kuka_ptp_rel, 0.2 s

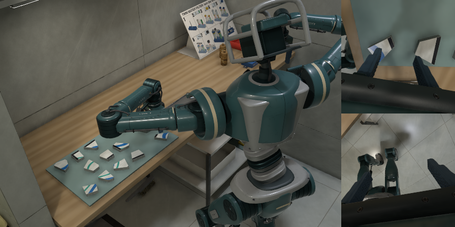R joints 147 66 -115 129 -56 98 -119, 293 -253 265, 0 0 -100, 0 -100 0, 110. L joints 84 73 -91 124 -96 85 156, 364 298 58, 1 0 -100, 97 25 1, 63. Torso joints 369. Base. Camera -832 646 1033, 76 -27 -59, -37 -93 -6

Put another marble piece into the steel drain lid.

R: PTP_REL {A1 0.03, A2 -0.03, A3 0.03, A4 0.03, A5 0.04, A6 0.00, A7 0.06}
L: PTP_REL {A1 -1.23, A2 11.88, A3 0.45, A4 4.17, A5 -0.08, A6 -1.09, A7 -9.85}
